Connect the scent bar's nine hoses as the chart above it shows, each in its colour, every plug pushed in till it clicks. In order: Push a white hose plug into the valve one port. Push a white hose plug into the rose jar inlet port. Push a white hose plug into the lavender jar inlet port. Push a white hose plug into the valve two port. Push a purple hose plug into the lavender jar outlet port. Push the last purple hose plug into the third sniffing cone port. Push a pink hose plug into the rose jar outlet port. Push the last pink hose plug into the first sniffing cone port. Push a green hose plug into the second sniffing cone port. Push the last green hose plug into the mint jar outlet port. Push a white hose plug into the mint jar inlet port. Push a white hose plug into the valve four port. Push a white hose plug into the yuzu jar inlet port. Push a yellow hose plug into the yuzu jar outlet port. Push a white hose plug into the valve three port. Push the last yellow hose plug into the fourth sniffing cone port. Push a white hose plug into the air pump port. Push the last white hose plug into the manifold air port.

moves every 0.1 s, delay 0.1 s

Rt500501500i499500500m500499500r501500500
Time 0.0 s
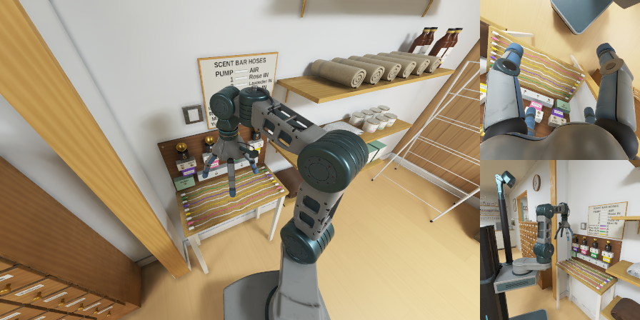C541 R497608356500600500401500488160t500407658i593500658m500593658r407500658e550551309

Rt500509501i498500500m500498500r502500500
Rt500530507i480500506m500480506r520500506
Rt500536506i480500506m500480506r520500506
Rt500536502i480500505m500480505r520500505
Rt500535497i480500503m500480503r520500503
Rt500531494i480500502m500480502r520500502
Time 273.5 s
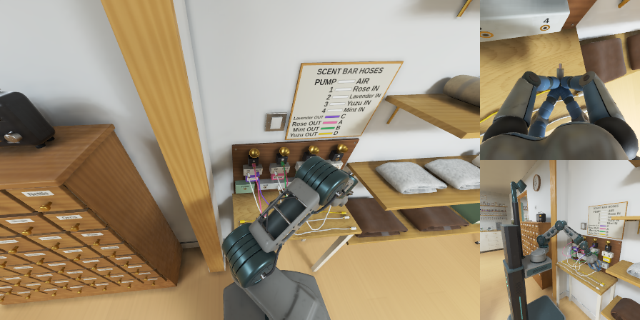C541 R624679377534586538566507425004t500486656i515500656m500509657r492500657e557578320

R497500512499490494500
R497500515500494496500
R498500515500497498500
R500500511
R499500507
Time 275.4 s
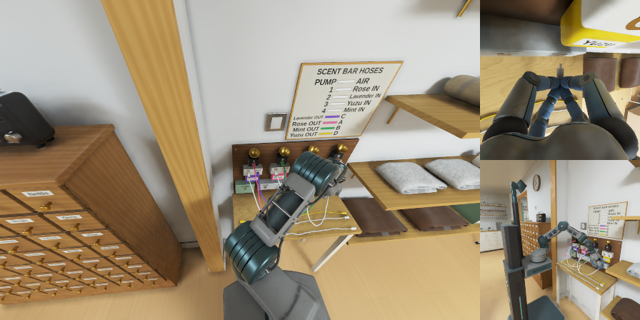C541 R623677389533589532578493437004t500486656i515500656m500509657r492500656e556580328

R499499508
R499499506
R500499504501500500500
R500499503502500500500
R500499503
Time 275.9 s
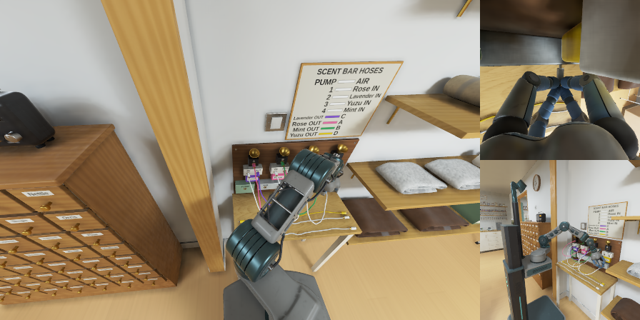C541 R622676392533590529578491438004t500486656i515500656m500509657r492500656e555581331

hold
R500499503
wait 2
R499499504
R499498506
R498498508
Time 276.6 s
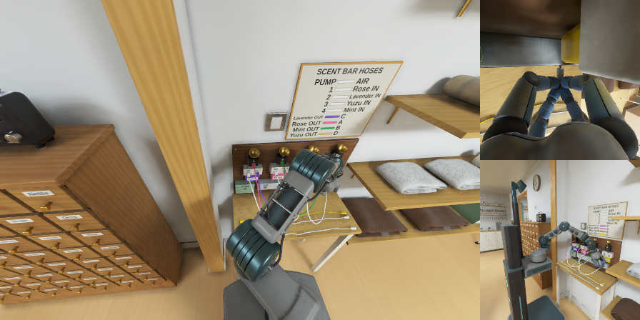C541 R622676393533590529578492438004t500486656i515500656m500509657r492500656e555581332

R497498511
R497499513
R496499514
R496499515
R495499516502498500500e497505503
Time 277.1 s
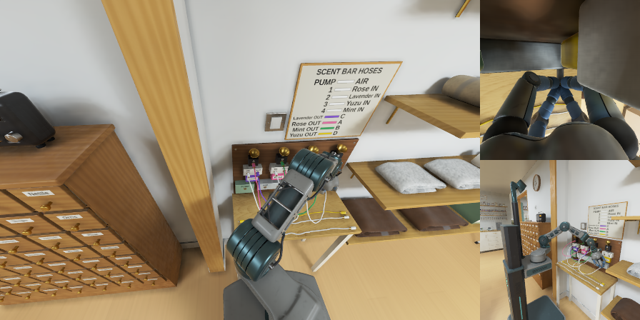C541 R622676395533590529578491437004t500486656i515500656m500509657r492500656e555581333

hold
hold
hold
R496500509
R498500505
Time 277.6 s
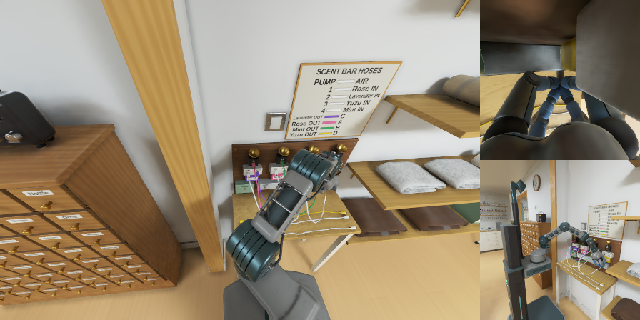C541 R622676395533590528577491437004t500486656i515500656m500509657r492500656e555582334

R500500501
R501500498
R501500497
hold
hold
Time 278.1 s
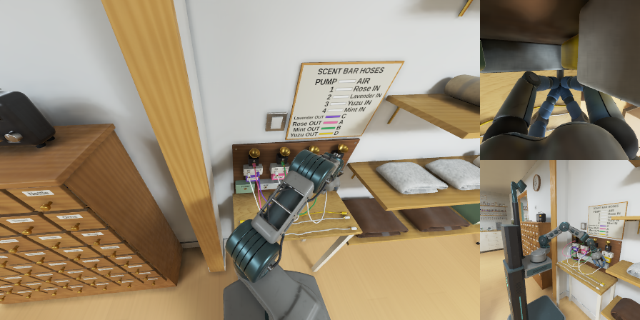C542 R623676394533589531579492439004t500486656i515500656m500509657r492500656e555581331

R501500498t500524484i463500471m500462467r536500468
Rt500512492i478500486m500480484r519500485
Rt500497500i499500498m500504497r495500498
Rt500492502i508500501m500513501r486500501
Rt500491502i509500501m500514501r484500502
R500500498t500493502i509500502r484500503
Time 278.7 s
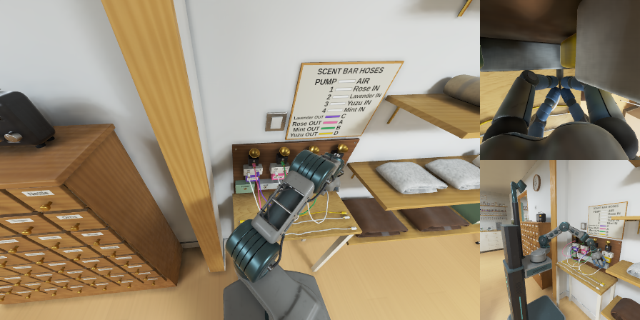C541 R623676394533589531579492439017t500481656i518500656m500517656r485500656e556581331

R499500500t500498500i503500501m500504500r493500501
Rr500500501
R500500499t500501500m500499500r503500500
R500499497
R500497494
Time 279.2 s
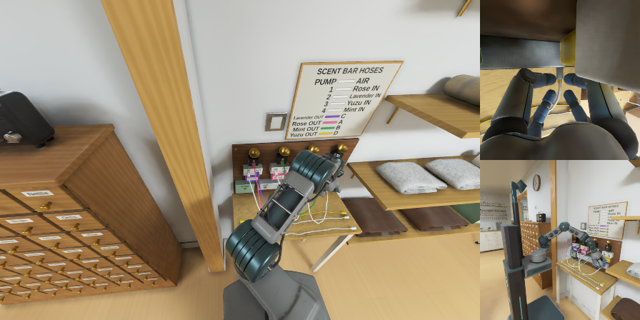C541 R623676393533589531579492439027t500477657i523500657m500524657r476500658e556581331

R499495489
R499492483500500501500
R499488476500500503500
R501487473500502505500
R503488473501505507500
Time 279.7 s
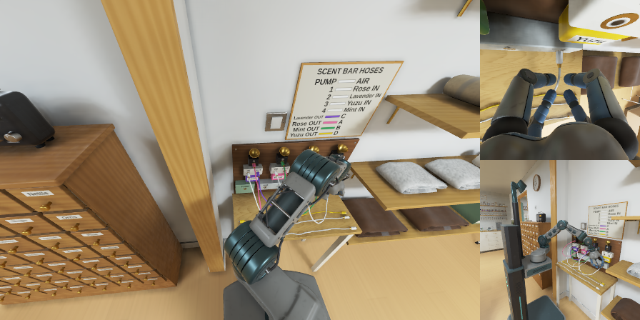C541 R622671385531590531579494438027t500477657i523500657m500523657r477500658e555577326

R507491477502508509500
R512494482503511511500
R515497487504513511500
R516498490505514511500
R516499490506515511500
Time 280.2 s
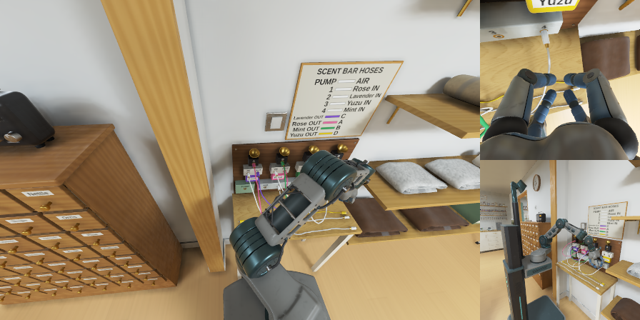C541 R627668375520593531566510425027t500477657i523500657m500523657r477500658e560573320

R516499490506515510500
R514501490506515508500e514506493
R511503491505515505500
R507506490504517503500
R505508491503518501500
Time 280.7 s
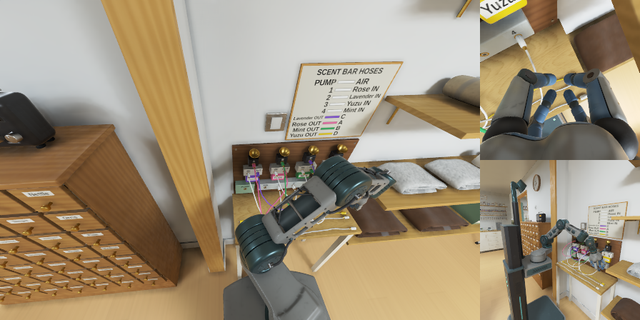C541 R634669370517592535540526412026t500477657i523500657m500523657r477500658e568576317

R503509491502519500500
R503509491501519499500
R504510492500519499500
R504510493500519499500
R503510494500520499500
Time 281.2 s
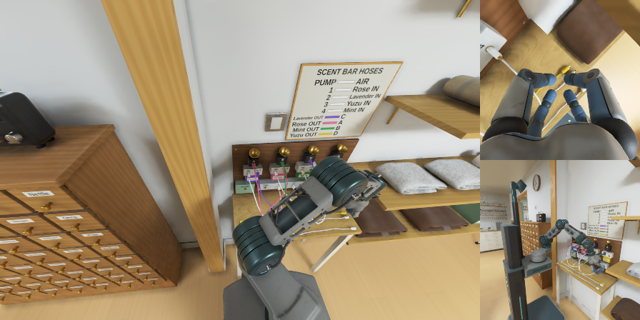C541 R637674365528591530507529405026t500477657i523500657m500523657r477500658e565575317

R504511494500520500500
R504513495499519500500
R503515497499519501500
R502517499498519502500
R502519499498519504500
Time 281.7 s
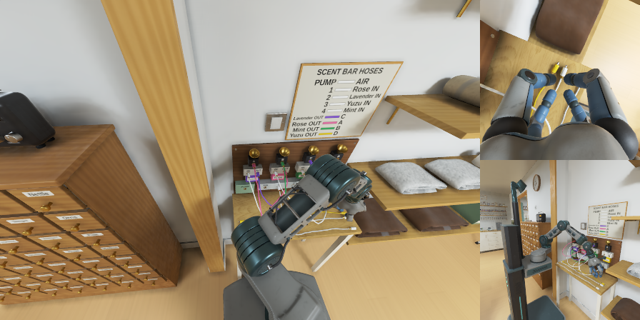C541 R639681362536592518473529408026t500477657i523500657m500523657r477500658e564578322

R502519500498517504500
R502517500499515504500e507515511
R501514500499512503500
R500509500499508502500
R501504500500504501500
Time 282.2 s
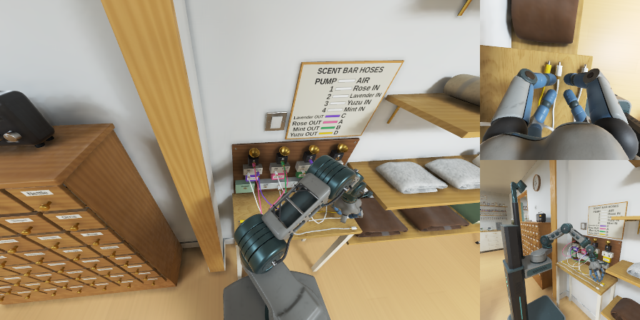C542 R640689362533594506447523419026t500477657i523500657m500523657r477500658e568584328

R500502500500502500500
hold
hold
hold
R501502500500500501500
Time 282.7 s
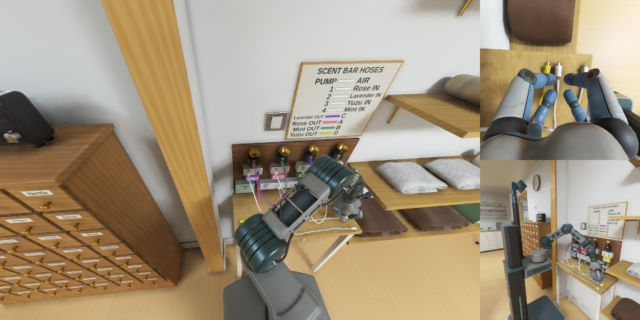C541 R640690362533594505444523420026t500477657i523500657m500523657r477500658e569585329

R502504500500501501500
R504507501500502501500
R504509502499503502500
R504511502499503503500
R505512502500502504500
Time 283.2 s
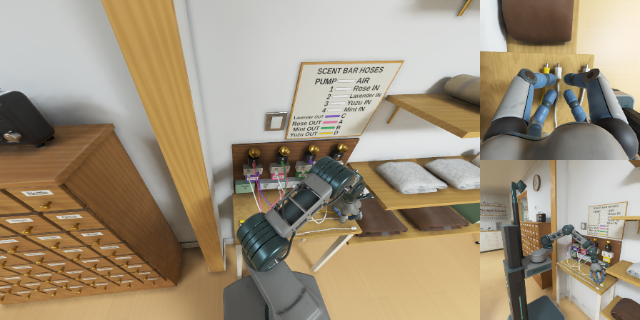C541 R641693362530595503441521422026t500477657i523500657m500523657r477500658e571587331

R504510501500501504500
R503507501500501503500
R501505501
R500504500500500501500
hold
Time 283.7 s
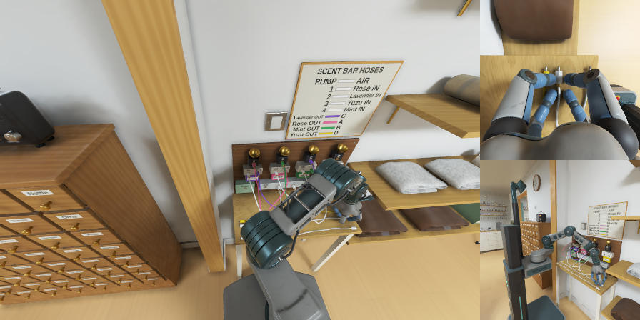C541 R643696363525597502439518423026t500477657i523500657m500522657r478500657e576591333

R500504500m500501501r498500501
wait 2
Rt500505500i495500500m500497501r503500501
hold
Rt500505500i495500500m500497501r504500501
Rt500505500i495500500m500496501r504500501
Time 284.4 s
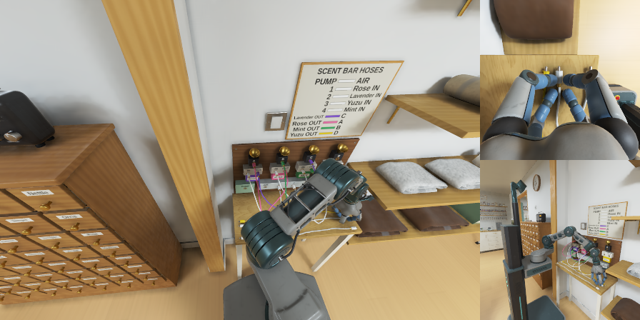C541 R643697363524597502439517423019t500481657i520500657m500520657r481500657e576591333

Rt500505500i495500500m500496500r504500500
Rt500505500i495500500m500496500r504500500
Rt500500499i500500499m500496501r504500501
Rt500499500i501500500m500496501r504500501
Rm500495500r505500500
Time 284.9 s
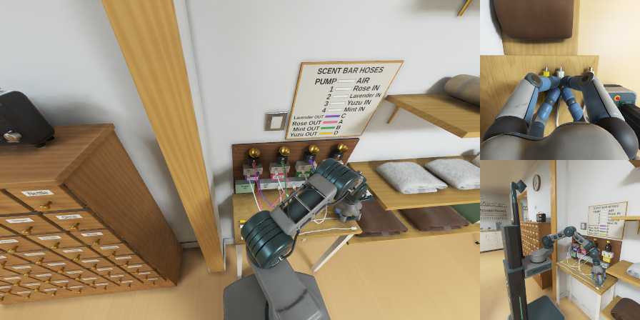C541 R643697363525597502439518423009t500485658i516500658m500514657r487500657e576591333

Rm500494500r506500500
Rm500493499r507500499
Rm500498499r508500499
hold
Rt500510495i485500493m500482490r518500490
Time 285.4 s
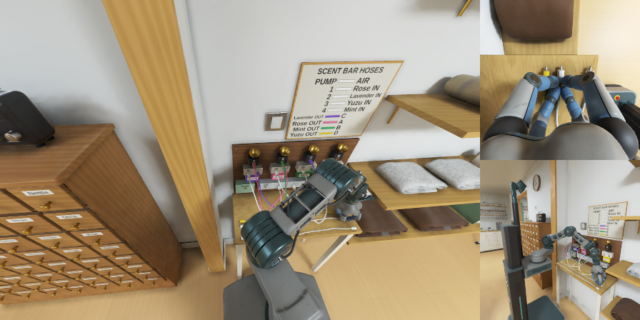C541 R643696363525597502439517423009t500484658i517500658m500512660r489500660e576590333

Rt500507496i489500495m500486493r513500492
Rt500505498i492500496m500487494r512500493
Rt500506497i490500495m500486493r513500492
Rt500507497i489500495m500485493r514500492
R501504499t500508496i488500494m500484492r515500491
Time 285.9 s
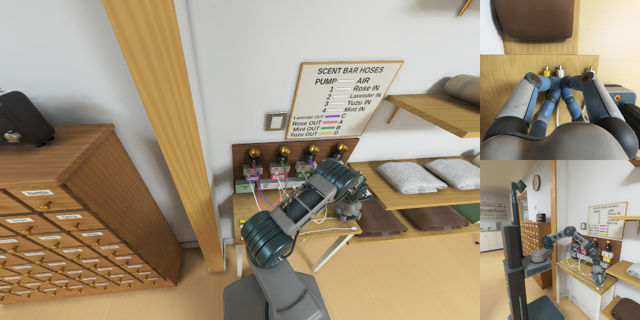C541 R642696363525597502439518423007t500486657i515500657m500512659r491500659e576591333

R501503499i487500493m500483491r517500490
R500501499500500499500t500509495i486500492m500481490
R499498499500500498500t500510495i485500492m500480489r519500489
R498493498500499496500t500511494i484500491m500479488r520500488
R496488498501497493500t500512494i482500490m500478487r521500487
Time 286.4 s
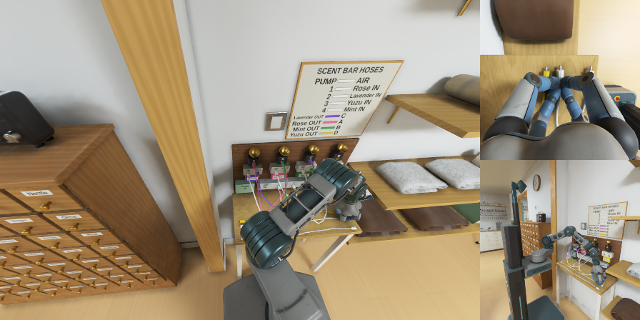C541 R642696363526597502439518423006t500486657i515500657m500512659r491500659e575590332

R495486498501496492500i481500489m500477486r522500486
R495486498501496492500t500513493i480500489m500476486r523500485
R497489498500497493500t500514492i479500488m500475485r524500484
R498493499500498495500t500515492i478500487m500474484r525500483
R499496500500499497500t500515491i477500486m500473483r526500482
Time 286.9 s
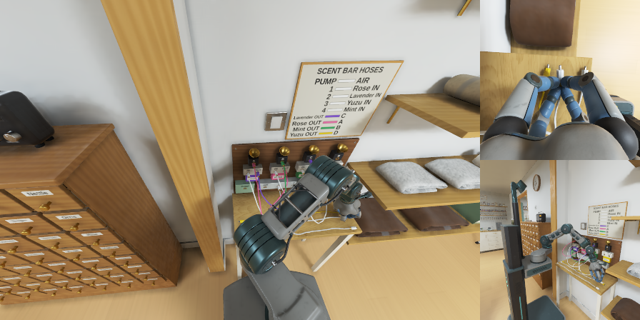C541 R641690362538592506446527420006t500486657i515500657m500511659r491500659e567585329

Rt500516491i476500485m500472482r527500482
Rt500517490i474500484m500471481r528500480
Rt500518490i473500483m500470480r529500479
Rt500518489i472500482m500469479r530500478
Rt500519489i471500481m500468478r531500478
Rt500520488i470500480m500467477r532500476
Rm500466476r533500476
R500499500t500521487i468500478m500465475r534500474
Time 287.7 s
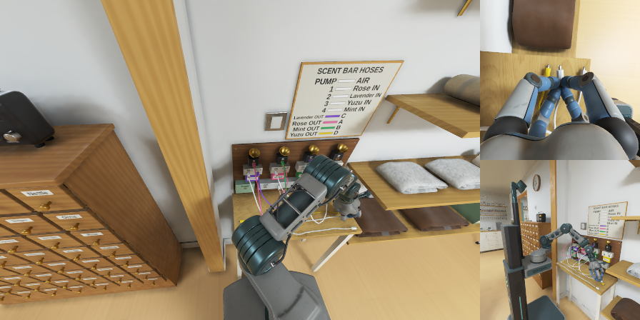C541 R640689362540591506448528420006t500486657i515500657m500511659r491500659e566584329

R498496500501499498500t500522486i467500477m500464473r535500473
R496493500501497497500i466500476m500463472r536500472
R493485500501494494500t500523485i466500475m500462471r537500471
R492478500502492491500t500524485i465500474m500461470r537500470
R489471501503490488500t500524484i464500473m500460469r538500469
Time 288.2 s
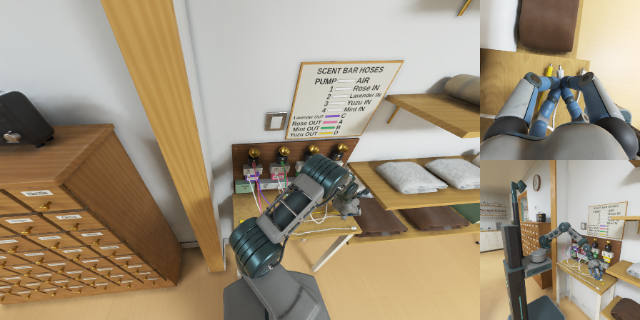C542 R638684362546588510455533417006t500486657i515500657m500511659r492500658e562582327

R487468501503489488500t500525484i463500472m500460468r539500468
R487468502503487489500t500526483i462500471m500459467r540500467
R488469503503485491500i461500470m500458466r540500466e479484476
R488472505503484495500t500527482i460500469m500457465r541500465e484486476
R488474507502483498500t500527481i460500467m500456463r542500463
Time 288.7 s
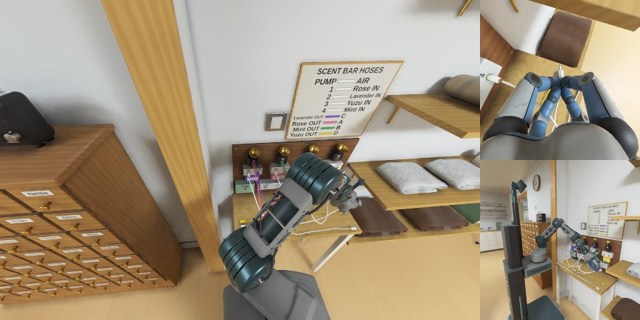C541 R632668363557577528483544412005t500486657i515500658m500511659r492500658e549572316

R490477508500482500500t500528480i459500466m500456462r543500462
R490477509499481501500t500529480i458500466m500455461r543500461
R490477510499481502500t500529479i457500464m500454459r544500459
R490477510500481502500
R491478510499481501500
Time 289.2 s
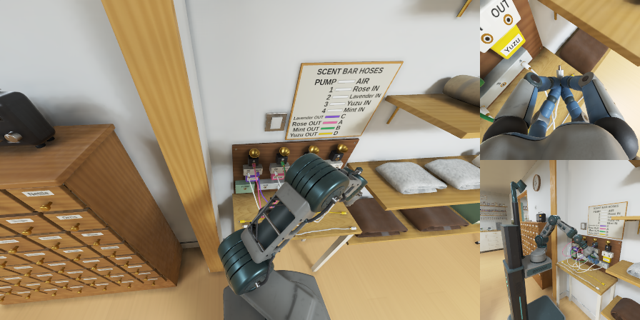C541 R626655369545577545513544411005t500487657i515500658m500511658r492500658e546566308

R492479509498481501500
R494484509497481501500
R496490508496482501500
R498495507494483501500
R500499506492483500500
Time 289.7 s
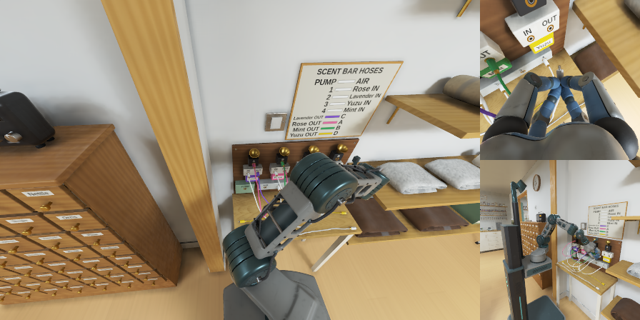C541 R622646373528580553541540418005t500487657i515500658m500511659r493500658e548564306

R501501506492483499500
R501502506492484498500
R501502506492484498500e512508509
R500502508493484498500e512510509
R500501511494486497500
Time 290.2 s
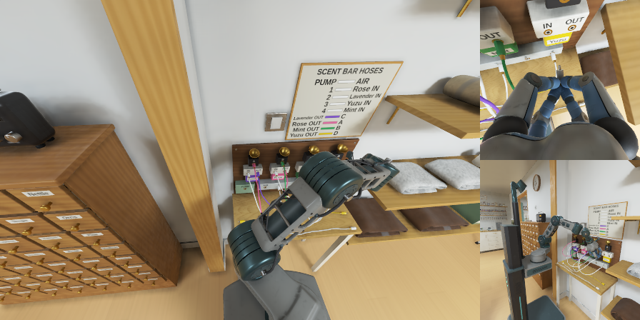C541 R622647376515587547566527429005t500487657i516500658m500511659r493500658e555567311

R500501515495489497500
R500501517497493498500
R499501516
R499500512500499500500
R499499508
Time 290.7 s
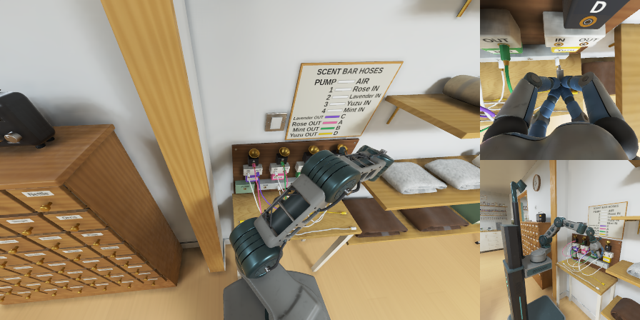C541 R621648384511590543576520438004t500488656i516500658m500511659r493500658e558570316

R500500504
hold
R500500500
hold
hold
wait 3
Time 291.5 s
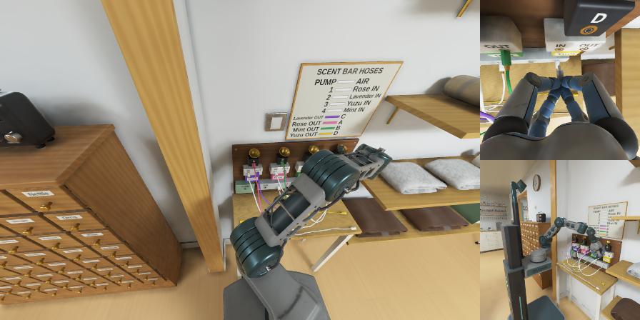C541 R621648385511589543576520438004t500488656i516500658m500511659r493500658e559571318

hold
R499499502498501500500
R499498505496502500500
R499497509493503499500
R499497512490504500500
R498496513491504500500
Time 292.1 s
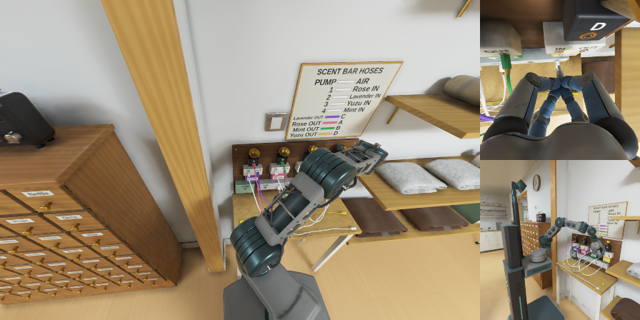C541 R621647387513592538575516435004t500488656i515500658m500511659r493500658e558571320

R498497513493504500500
R498498510
R499499508498501499500
R500499505
R499499505t500524484i461500470m500458466r539500467
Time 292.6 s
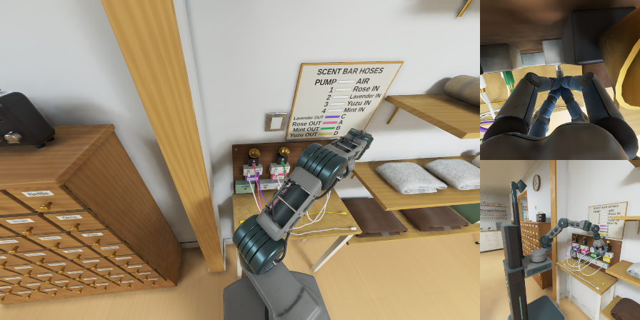C541 R620646392514595527571509430004t500488656i515500658m500511659r493500658e558573328

hold
R500500503t500527482i458500465m500455461r542500462
Rt500528480i457500463m500454459r543500459
hold
hold
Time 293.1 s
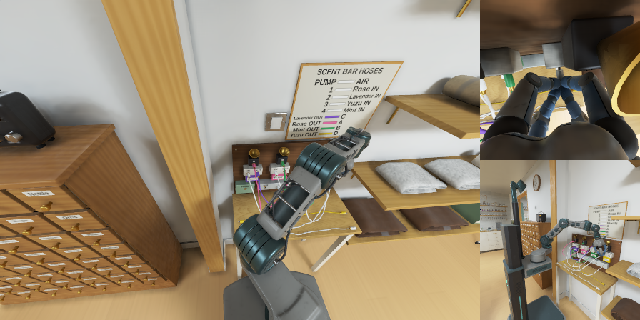C541 R620646393515595526571509430004t500488656i515500658m500511659r493500658e558573329

R499500504
R499499506
R498499508
R498499510
R497500511501499500500
R496500513
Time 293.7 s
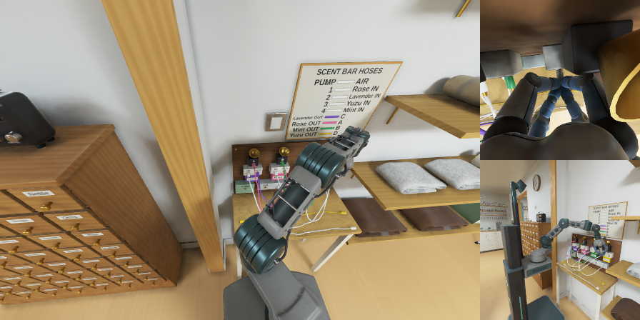C541 R620646394514596526570508429004t500488656i515500658m500511659r493500658e558573330

R496500514
R495500516
hold
hold
R497501509
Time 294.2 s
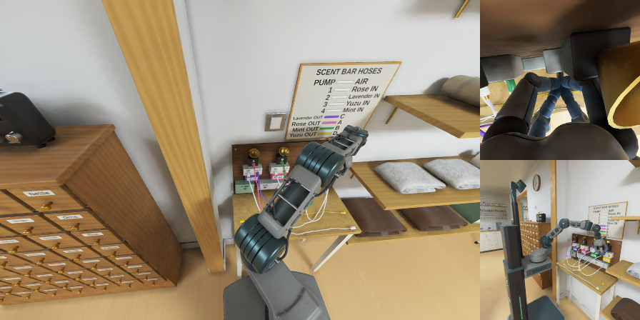C541 R620645396514596526570509429004t500488656i516500658m500511659r493500658e558574331

R499501505
R500501501
R501501498
R501501497
hold
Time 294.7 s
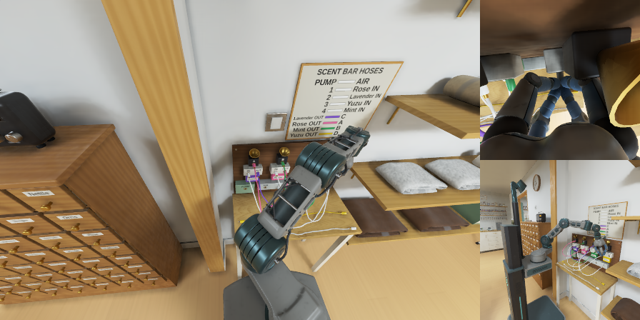C541 R620645395515595527571509430004t500488656i516500658m500511658r493500658e558573329

R501500498
hold
hold
Rt500525483i460500468m500458464r539500465
Rt500512492i476500484m500477482r520500483
Rt500496500i498500497m500502496r494500497
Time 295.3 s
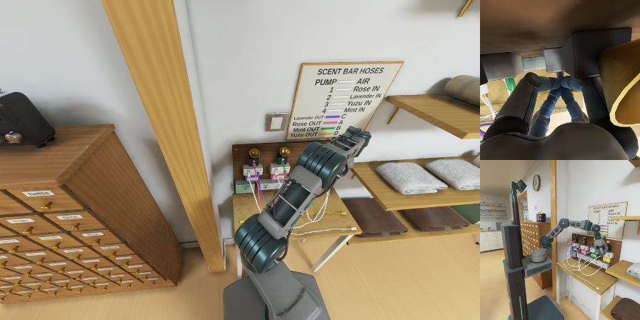C542 R620646395514595527571509431004t500488656i516500658m500511659r493500658e559573329

Rt500490502i507500500m500511499r484500500
Rt500489502i509500500m500513500r483500501
R500500500t500491502m500510502r488500502
Rt500497501i504500501m500504501r496500501
R499500500t500501500i501500500
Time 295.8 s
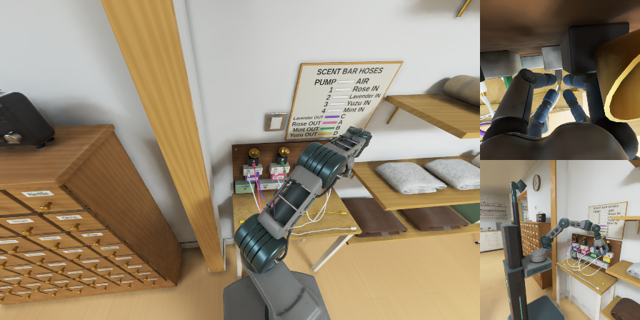C541 R620646394514595527571509430027t500476657i523500657m500523657r477500657e559573329

hold
R500498498i499500500
R500496494
R500493489
R501489483
R502487476500500501500
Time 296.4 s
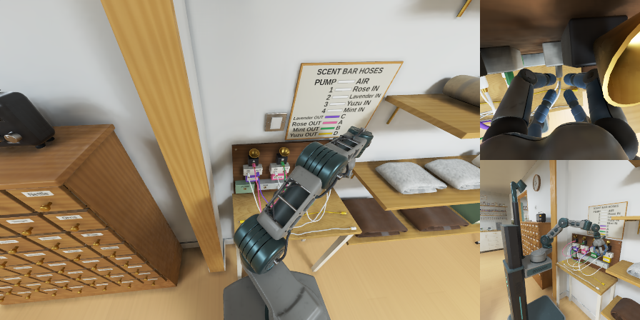C541 R620644392514595527571509430027t500477657i523500657m500523658r477500658e558572327

R508488471501502503500
R518490470501504505500e514498486
R529494473502506506500e525503490
R537500477503509507500e535505494
R536506482504512506500e534506496
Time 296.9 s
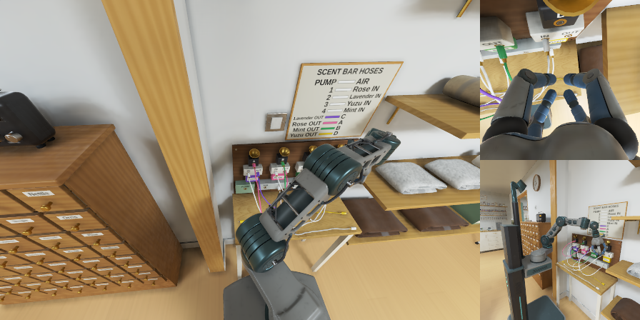C541 R627638378511595528567514427027t500477657i523500657m500523658r477500658e562569320

R529514485504514505500
R517522488503516503500
R507529490502518501500
R501534491502519500500
R499535491501520499500
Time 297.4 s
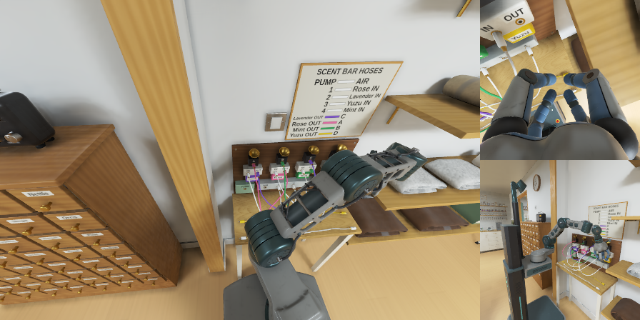C541 R640647371511594531544523413027t500477657i523500657m500523658r477500658e571572318

R499535492500520498500
R499535494500519498500
R499533495500519499500
R499531496500520499500e495513506
R498528499500520499500
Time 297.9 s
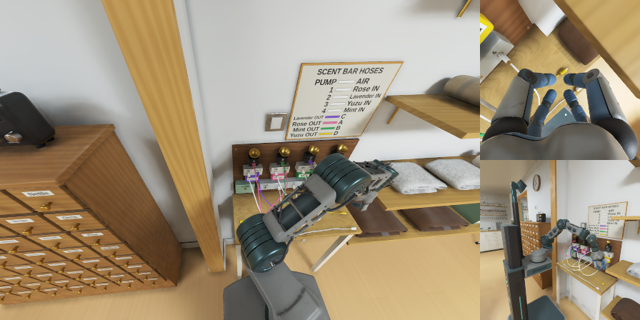C541 R640666367522594526511525404027t500477657i523500657m500523658r477500658e567575319

R496524502499519500500
R497523504499519500500
R497522504499519500500
R497521504499520500500
R499521505499520501500
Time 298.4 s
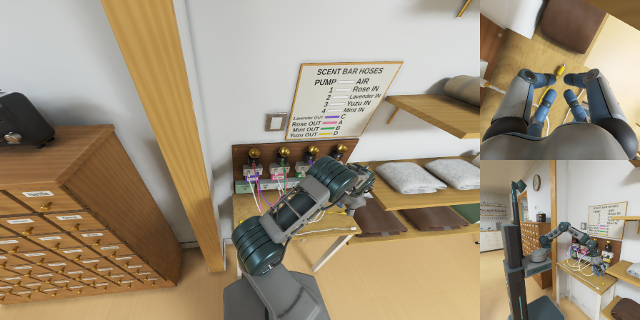C541 R639679367530594516476524406027t500477657i523500657m500523658r477500658e566582325

R500521505500518501500
R500518504500516500500
R499513503500513500500
R500509503499508500500
R500505501499504500500
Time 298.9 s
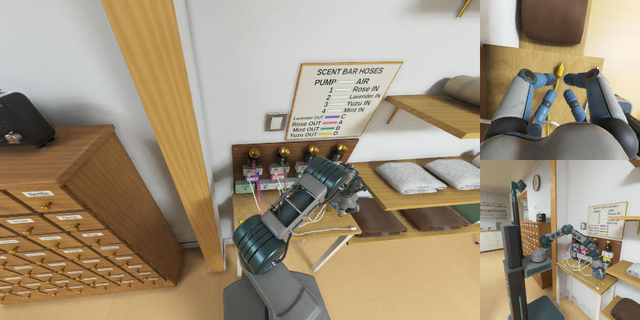C541 R639689369532595506448523418027t500477657i523500657m500523658r477500658e568588332

R500502501
hold
hold
R500500500
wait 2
R501502500500502500500
R502504501500505501500
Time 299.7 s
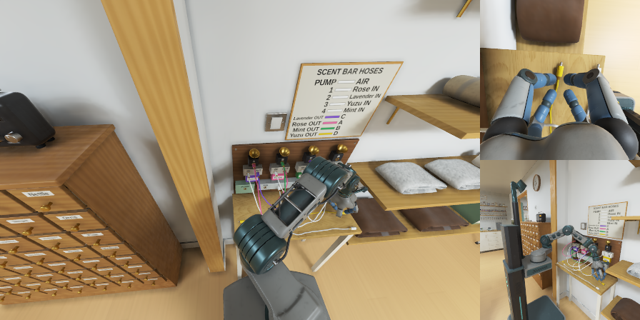C541 R639690369532595504445522420027t500477657i523500657m500523658r477500658e568589333

R503507502501508501500
R505510502501510502500
R505512502500510503500
R505512502500508503500
R503510501500505503500
